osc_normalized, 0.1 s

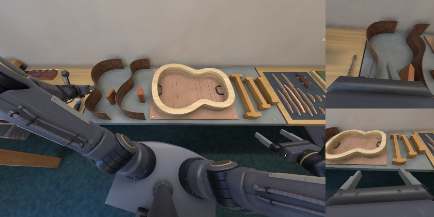R 290 -413 1051, 77 28 -58, 34 -94 0, 110. L 385 570 994, 75 15 -64, 20 -98 0, 40. Base. Head 13 60. Camera 36 16 1535, 49 11 -87, 23 -97 0

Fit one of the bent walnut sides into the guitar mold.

[0.000, 0.000, 0.000, 0.000, 0.000, 0.000, -1.00, 0.000, 0.000, 0.000, 0.000, 0.000, 0.000, 0.27, 0.000, 0.000, 0.000, 0.000, 0.000]
